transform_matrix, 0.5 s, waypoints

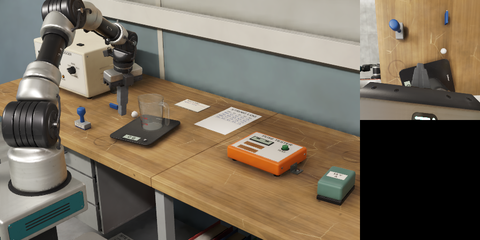R 568 333 954, 2 18 -98, 99 -16 0, 0. Camera -663 -1210 1747, 64 66 -39, 70 -71 -4
matrix: 0.158 0.987 0.024 0.568 0.971 -0.160 0.180 0.333 0.181 -0.005 -0.983 0.954; gripper: 0.000

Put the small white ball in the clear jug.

matrix: 0.328 0.939 0.101 0.665 0.897 -0.343 0.278 0.377 0.296 -0.001 -0.955 0.945; gripper: 0.052
